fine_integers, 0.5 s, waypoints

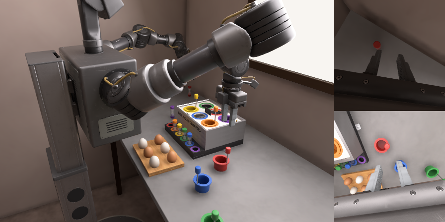R 419 -300 1046, 0 0 -100, -9 -100 0, 33. L 772 417 959, 45 11 -89, 22 -98 -1, 36. Base. Camera -162 -864 1459, 45 78 -43, 86 -51 -2
41948,-29986,104561,-31348,1379,-72,3285,77186,41676,95937,-29763,-3280,-7306,3567,0,0,0

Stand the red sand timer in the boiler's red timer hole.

41967,-29984,104563,-31350,1378,-77,3285,79414,46042,92433,-29860,-1572,-8559,3567,0,0,-1
